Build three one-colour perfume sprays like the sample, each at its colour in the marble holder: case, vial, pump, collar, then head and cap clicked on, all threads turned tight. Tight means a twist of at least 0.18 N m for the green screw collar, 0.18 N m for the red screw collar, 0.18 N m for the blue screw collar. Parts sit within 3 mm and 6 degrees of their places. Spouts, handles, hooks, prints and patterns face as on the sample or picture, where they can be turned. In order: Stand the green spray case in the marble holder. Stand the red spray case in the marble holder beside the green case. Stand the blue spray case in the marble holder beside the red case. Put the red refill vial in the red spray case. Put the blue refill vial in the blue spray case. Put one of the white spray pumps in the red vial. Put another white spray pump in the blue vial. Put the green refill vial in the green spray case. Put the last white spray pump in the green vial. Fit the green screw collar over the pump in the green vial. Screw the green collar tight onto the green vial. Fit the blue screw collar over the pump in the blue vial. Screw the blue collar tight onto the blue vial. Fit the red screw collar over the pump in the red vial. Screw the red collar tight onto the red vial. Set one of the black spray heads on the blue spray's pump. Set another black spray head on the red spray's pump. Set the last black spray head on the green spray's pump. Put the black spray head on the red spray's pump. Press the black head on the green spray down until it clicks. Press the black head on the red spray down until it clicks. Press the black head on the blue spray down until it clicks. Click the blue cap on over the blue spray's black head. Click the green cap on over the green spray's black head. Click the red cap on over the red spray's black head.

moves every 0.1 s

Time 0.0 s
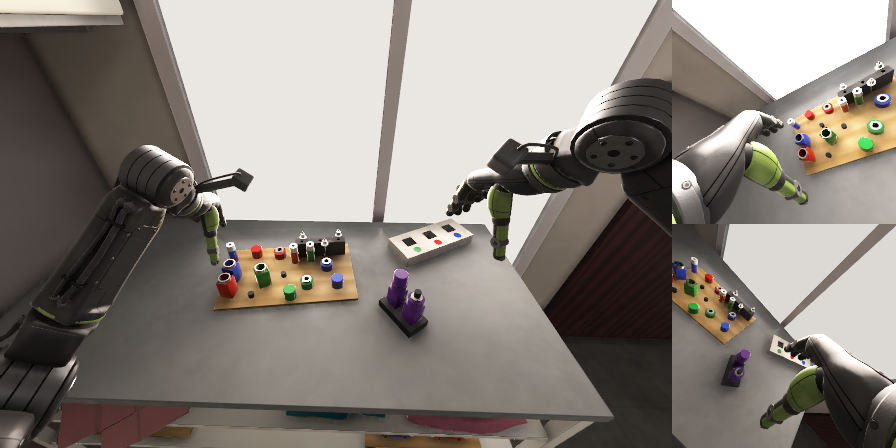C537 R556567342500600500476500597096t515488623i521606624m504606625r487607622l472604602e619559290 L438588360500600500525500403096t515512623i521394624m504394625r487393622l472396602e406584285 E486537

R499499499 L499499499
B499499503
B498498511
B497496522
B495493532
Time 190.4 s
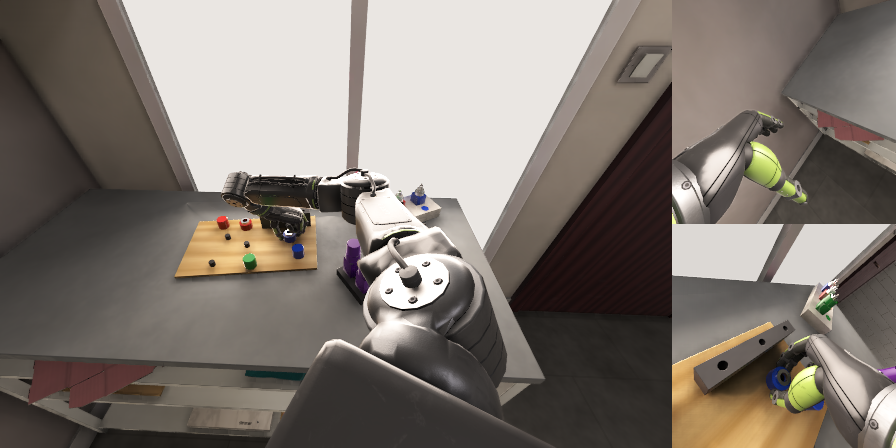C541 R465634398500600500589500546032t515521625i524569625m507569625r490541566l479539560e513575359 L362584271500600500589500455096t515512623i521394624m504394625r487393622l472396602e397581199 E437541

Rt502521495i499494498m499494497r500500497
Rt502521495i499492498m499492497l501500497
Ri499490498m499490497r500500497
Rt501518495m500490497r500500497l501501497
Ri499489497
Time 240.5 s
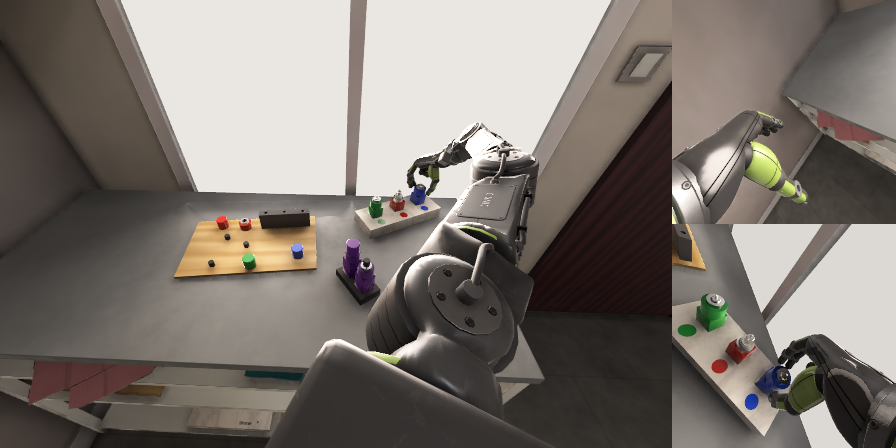C541 R565619436497600503434496575044t515517624i524576625m506577626r490540566l478539559e565559347 L362584271500600500589500455096t515512623i521394624m504394625r487393622l472396602e396581199 E437541

hold
hold
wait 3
R500499498500501500500t500505500i500495500m500494500
R500499498500502500500
R499498498500502500500t500505500i500495500
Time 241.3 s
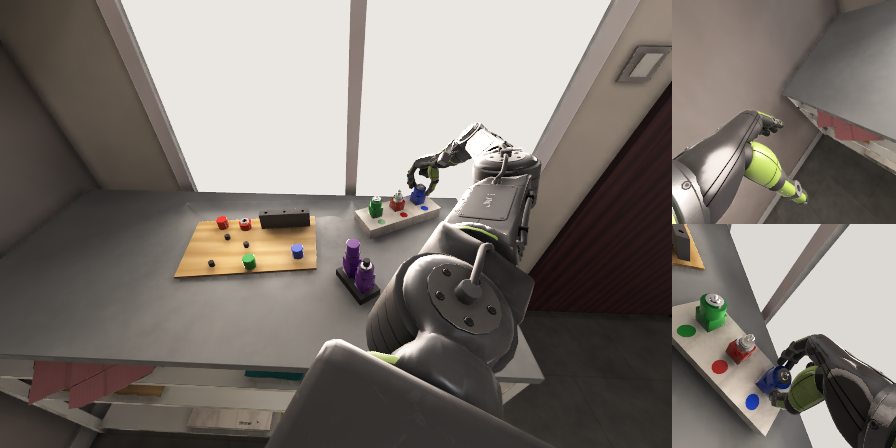C541 R565619435497600502434496575039t515519624i524574626m506574626r490540566l478539559e566559347 L362584271500600500589500455096t515512623i521394624m504394625r487393622l472396602e396581199 E437541

R499498497500502500500t500504500i500494500m500494500
R500499497500502500500t500504500i500495500m500494500
R500498498501503500500t500499500i500494500m500494500
R500499498500503500500t501507498i499497499m500497498r500500499
R500499497500505499500t501516496i499495498m500495497r500500497l501500498
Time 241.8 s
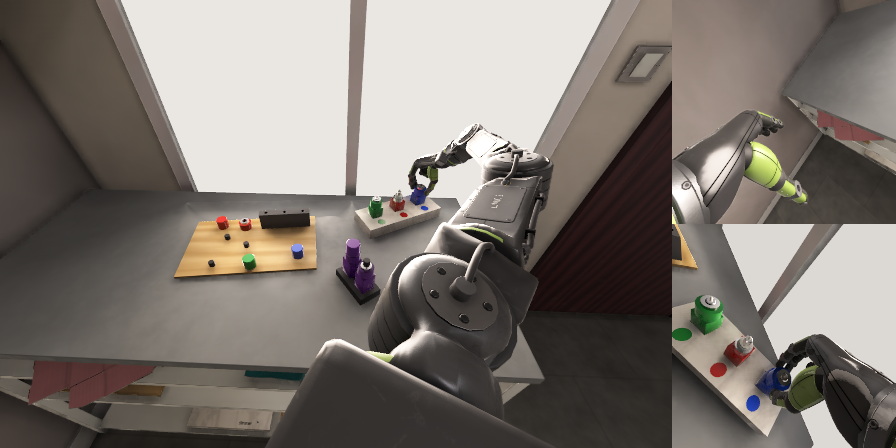C541 R565619435497600503438496579031t515521624i524567626m506567626r490540566l478539559e569558345 L362584271500600500589500455096t515512623i521394624m504394625r487393622l472396602e396581199 E437541

R500499497500511499500t502523494i499493497m500493496
R500499498500516500500t502520495i499492498m500491497r500500497l501501497
R500498498500521500500i498490498m500490497r500500497
R500498498501526500500l501500498
R500498498501528500500t503519495r500500497l500500498
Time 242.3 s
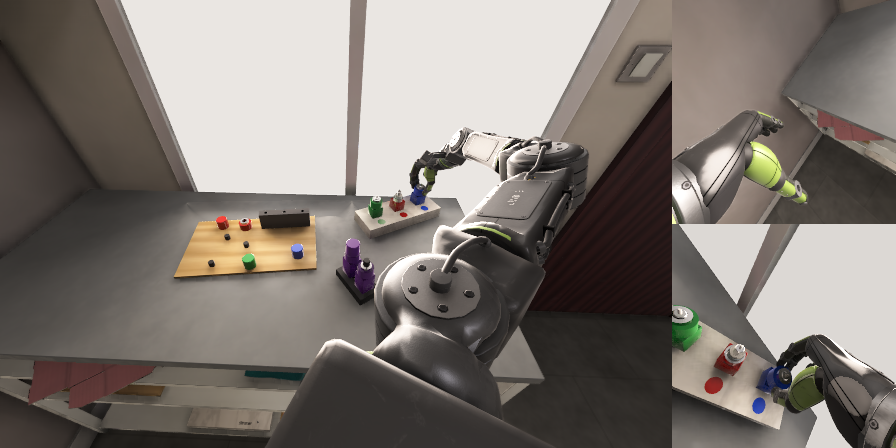C541 R565619435499600503468497595029t514524624i524568625m506569625r490540561l479540556e575550339 L362584271500600500589500455096t515512623i521394624m504394625r487393622l472396602e396581199 E437541

R500498498500527501500
R500499498500526501500r500501497l500500498
R500499498500525500500
R499499498500525500500r500501497l500501498e476475514
R499499498500526500500
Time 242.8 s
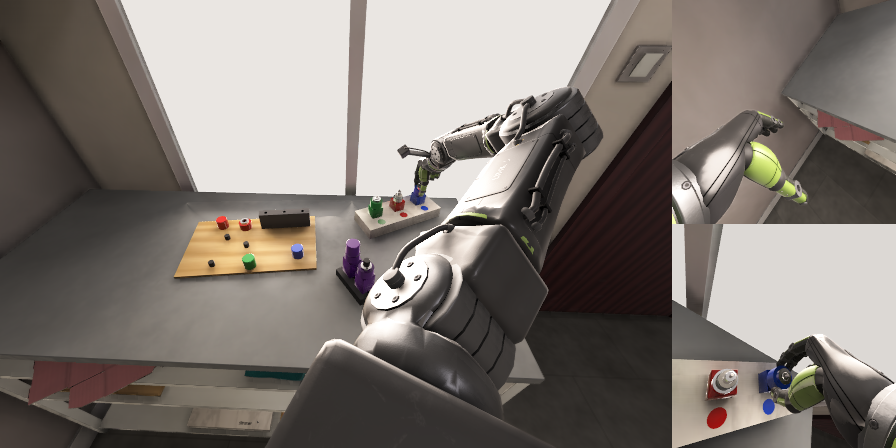C541 R565619435501600504516496599029t515524624i524568625m506569625r490541558l479540553e568534343 L362584271500600500589500455096t515512623i521394624m504394625r487393622l472396602e396581199 E437541

R500499498500529500500
R501499498500532500500i499490497r500501499l500501499
R500499499500535500500
R500499500500541500500
R499498500501544500500
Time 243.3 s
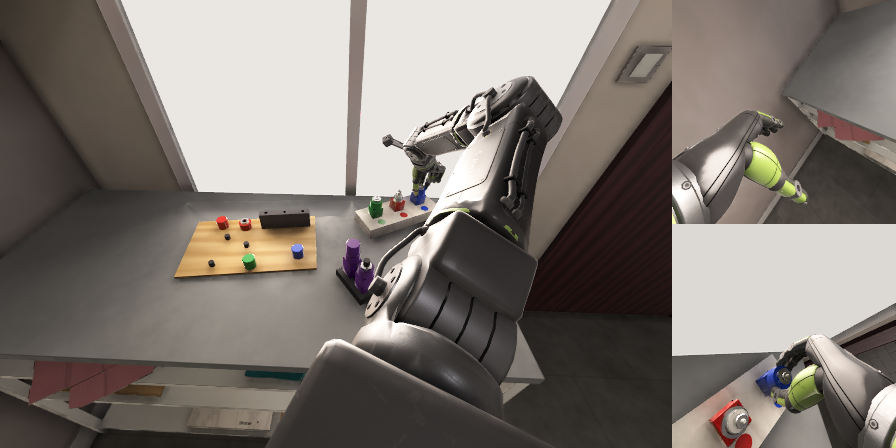C541 R565619436502600503571496570029t515524624i524568625m506568625r490542556l478542551e559536350 L362584271500600500589500455096t515512623i521394624m504394625r487393622l472396602e396581199 E437541

R500498499501529500500
R501498498500511500500
hold
hold
hold
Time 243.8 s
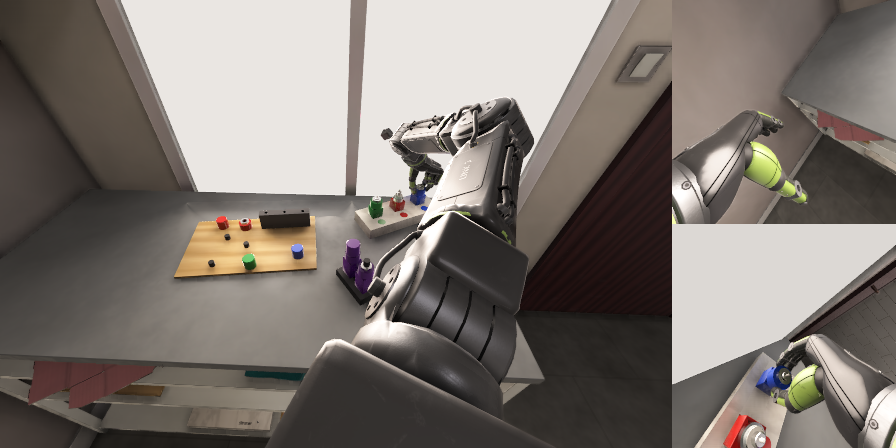C541 R565619435503600502587497549029t515524624i524568625m506568625r490542556l478542551e557541352 L362584271500600500589500455096t515512623i521394624m504394625r487393622l472396602e396581198 E437541

hold
hold
R500498500
hold
R501498499
hold
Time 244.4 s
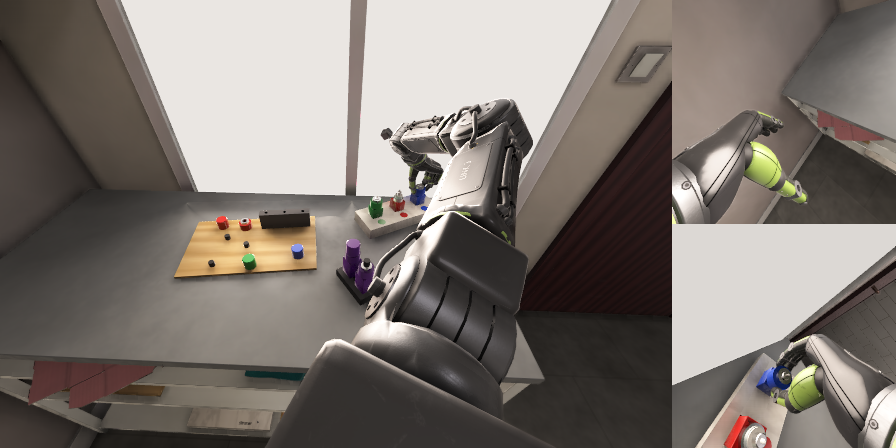C541 R565619436503600502587497549029t515524624i524568625m506568625r490542556l478542551e556542352 L362584271500600500589500455096t515512623i521394624m504394625r487393622l472396602e396581198 E437541

hold
Rt504519495r499501499
hold
hold
R500497498500499500500t501510498i499495499m500495498
R500497498500498500500t499500500i500499500m500501500r501500500
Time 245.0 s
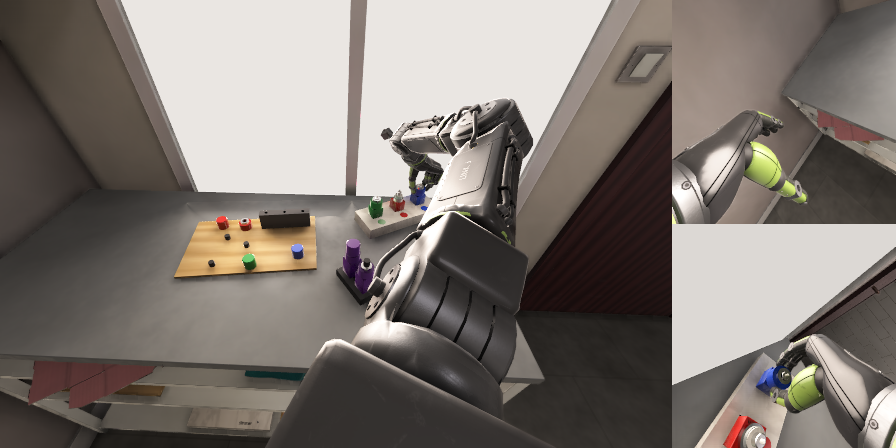C541 R565619435503600502587497549029t516524624i524568625m506568625r490543556l478542551e557542352 L362584271500600500589500455096t515512623i521394624m504394625r487393622l472396602e396581198 E437541

R501497498500498500500t499498500i500502500m500503500
R501498498500495500500t499496500i500504500m500504500
R500498498500482500500t500495500i500507500m500507500r500498502l500499501
R500499498500468501500t500495500i500507500r500497504l501498505
R501499497500462501500t500498500i500504500r499498506l500499503
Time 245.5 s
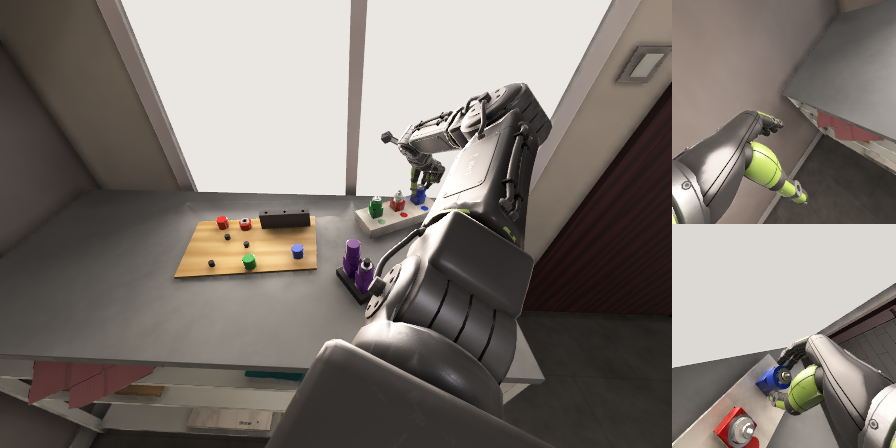C541 R565619436502600502570497572042t515518624i524575625m506575625r491541558l478541553e559535349 L362584271500600500589500455096t515512623i521394624m504394625r487393622l472396602e396581198 E437541

R501499497500462501500l501498504
R501498498500467501500l501498503
R500498499501472500500r500500502
R500498500501475500500r500500502l500500502
R500499499500484500500r500500502
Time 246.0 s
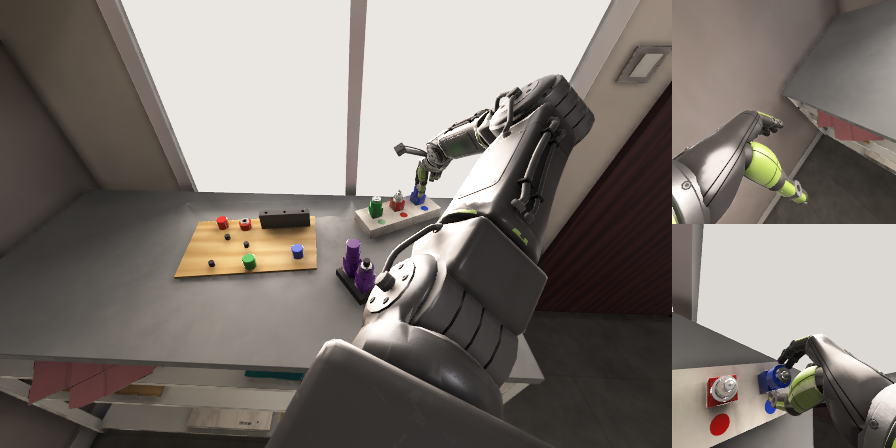C541 R565619436500600504517496598044t515518624i524576625m506577625r490540563l479538558e567534343 L362584271500600500589500455096t515512623i521394624m504394625r487393622l472396602e396581199 E437541

R500499498500494500500r500500502l500500501
Rr500500502l500500502
hold
hold
hold
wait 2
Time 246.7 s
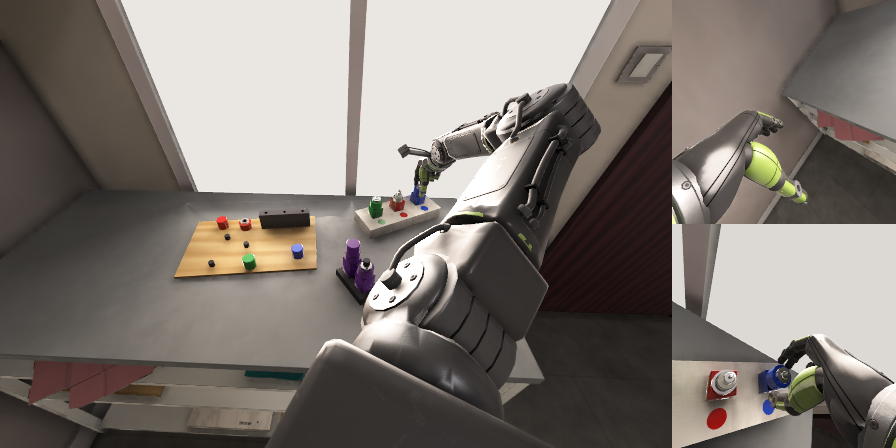C541 R565619436500600504512496599044t515518624i524576625m506577625r490540566l478539560e568535343 L362584271500600500589500455096t515512623i521394624m504394625r487393622l472396602e396581199 E437541

hold
R499499498
hold
R500499499
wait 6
Rt500505500i499495500m500495500
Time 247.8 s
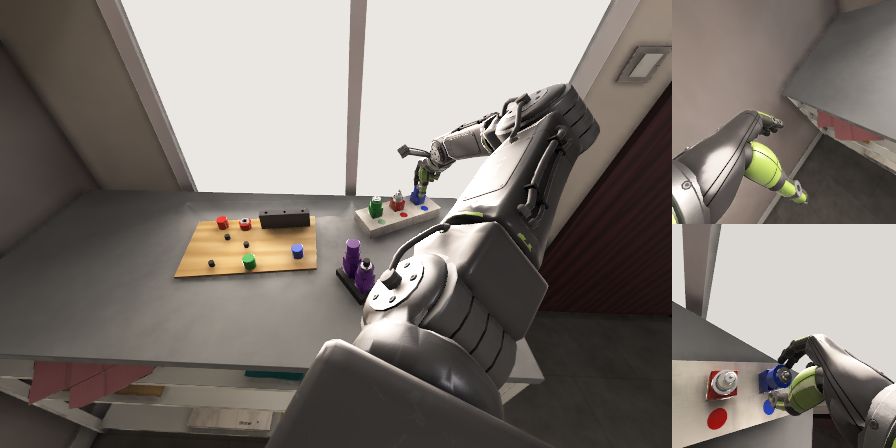C541 R565619436500600504512496599044t515518624i524576625m506577625r490540566l478539560e568535343 L362584271500600500589500455096t515512623i521394624m504394625r487393622l472396602e396581199 E437541

R499498499500501500500
R499498499500502500500i500495500m500495500
R499499499500503500500t500504500i500495500m500495500
R500499499500503500500i500495500m500495500
R500499499500502500500t500500501i500495500m500499500
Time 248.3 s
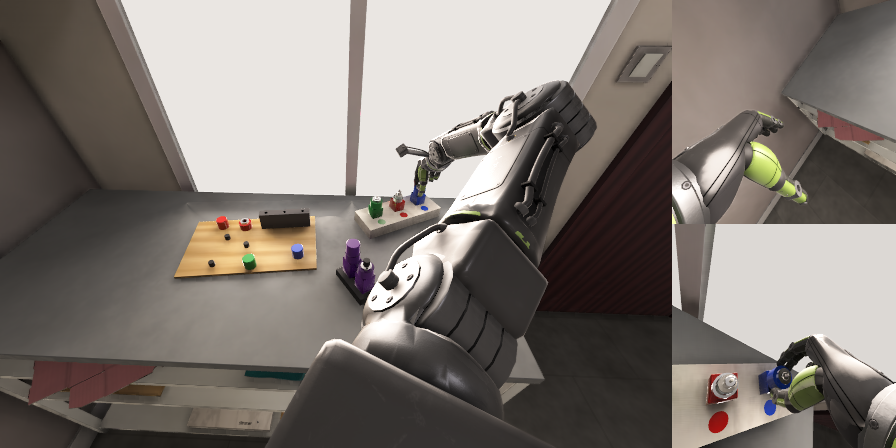C541 R565619436500600504516496599032t515522624i524570626m506570626r490540566l478539560e567534344 L362584271500600500589500455096t515512623i521394624m504394625r487393622l472396602e396581199 E437541

R500499498500503500500t500504499i500498499m500498499
R500499498500505500500t501512498i499496499m500495498r500500498l501501498
R500499498500510500500t502520495i499493498m499491497r500500497
R500499498500513500500t502520495i499491498m499490497l501501497
R500498499500504499500t502520494i499489497m499489496r500500497l501500497
